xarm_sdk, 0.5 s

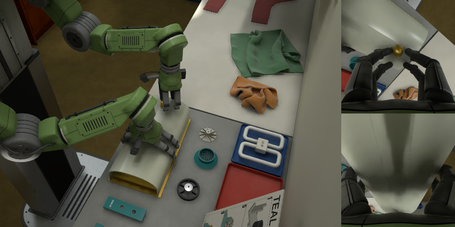R 362 32 825, 0 21 -98, -100 0 0, 126, tips 18 -86 139, 18 84 140, -18 82 141, -18 -84 140. L 375 172 889, -1 0 -100, -51 86 1, 27, tips 18 22 147, 18 -22 146, -18 -20 146, -18 20 146. Base. Camera 612 -515 1704, -20 60 -77, 94 34 2
right.set_servo_cartesian([362.0, 32.4, 824.9, -179.9, 12.1, -90.0])
right.set_gripper_position(850)
right.move_thumb(18.4, -85.6, 138.9)
right.move_index(18.4, 83.6, 139.6)
right.move_middle(-18.4, 82.2, 140.9)
right.move_ring(-18.4, -83.6, 140.2)
left.set_servo_cartesian([375.1, 171.6, 889.1, 179.6, -0.4, -149.6])
left.set_gripper_position(183)
left.move_thumb(18.3, 21.5, 146.8)
left.move_index(18.4, -21.6, 146.2)
left.move_middle(-18.4, -20.2, 146.1)
left.move_ring(-18.4, 20.3, 146.1)
base.move(0.0, 0.0, 0.0)

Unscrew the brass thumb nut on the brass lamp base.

right.set_servo_cartesian([361.9, 32.7, 823.1, -179.9, 12.0, -90.0])
right.move_thumb(18.4, -58.6, 147.9)
right.move_index(18.4, 36.5, 148.7)
right.move_middle(-18.4, 12.5, 145.7)
right.move_ring(-18.4, -11.7, 145.2)
left.set_servo_cartesian([375.6, 153.0, 889.8, 180.0, -0.4, -213.5])
left.move_thumb(18.3, 21.1, 146.3)
left.move_index(18.4, -21.4, 145.5)
left.move_middle(-18.4, -21.5, 146.3)
left.move_ring(-18.4, 21.1, 146.3)
base.move(-0.1, 0.2, 0.0)
